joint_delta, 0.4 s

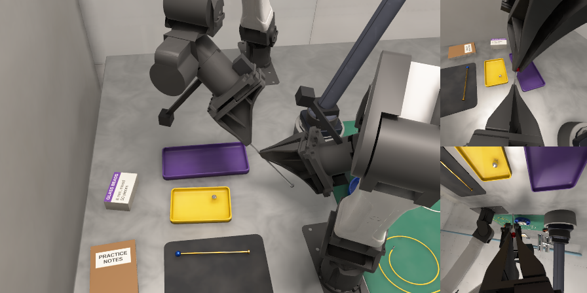R joints 59 22 84 72 42 -113, 178 88 123, -62 40 -67, -25 -92 -32, 9. L joints 119 -19 151 59 145 -86, 143 109 102, 78 -30 -56, -45 -88 -14, 2. Camera 303 583 635, -11 -68 -72, -99 16 0

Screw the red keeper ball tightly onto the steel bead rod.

R502558409527499859496 L500500500500503500498
